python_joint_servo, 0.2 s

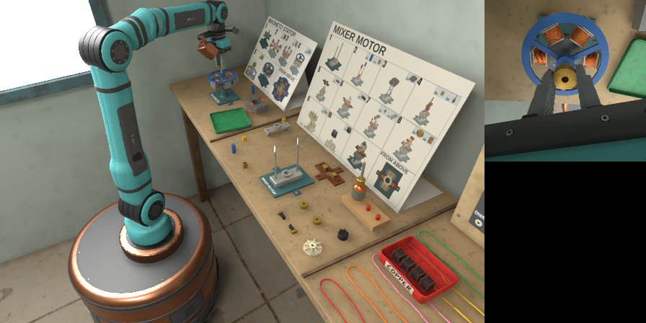R joints -60 1 99 0 80 -163, 358 524 158, 0 0 -100, 68 -73 0, 27. Camera 545 -952 802, -7 78 -63, 100 3 -7
arm.servo_j([-1.055, 0.012, 1.733, -0.002, 1.396, -2.840])
arm.gripper.move(0.027)

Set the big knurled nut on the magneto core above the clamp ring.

arm.servo_j([-1.055, 0.013, 1.742, -0.002, 1.386, -2.840])
arm.gripper.move(0.000)
